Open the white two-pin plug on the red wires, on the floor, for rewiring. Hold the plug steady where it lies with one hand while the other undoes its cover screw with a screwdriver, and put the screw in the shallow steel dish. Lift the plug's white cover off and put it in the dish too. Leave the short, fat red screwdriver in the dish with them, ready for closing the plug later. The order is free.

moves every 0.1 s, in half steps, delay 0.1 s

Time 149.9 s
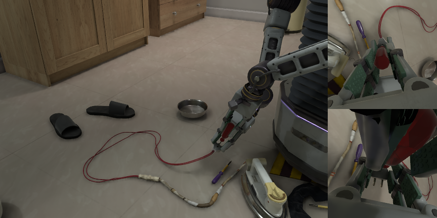C529 R545662474432560458430463562033e612549554 L552642469468593518424463554025e641531415

L505492497496516505500e493492488
L504492495491534508500e489490485
L502494496481558511500e487488494
L503498498474576515500
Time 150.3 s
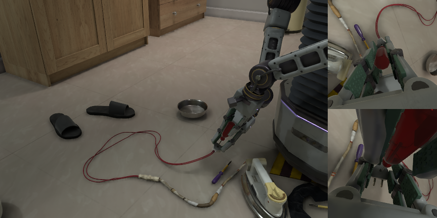C529 R545662474432560458430463562033e612549554 L552641468468593519437464569025e640530412

L503496501470582517500
L502498499470582517500e481482499
L502496499471584519500
L502498496471584519500
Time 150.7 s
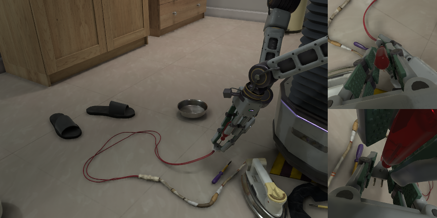C529 R545662474432560458430463562033e612549554 L552641469468593519494478597025e637526412

L501496497472582516500
L499496498472580516500e482482508
L502496499472580516500
L502496499473580518500
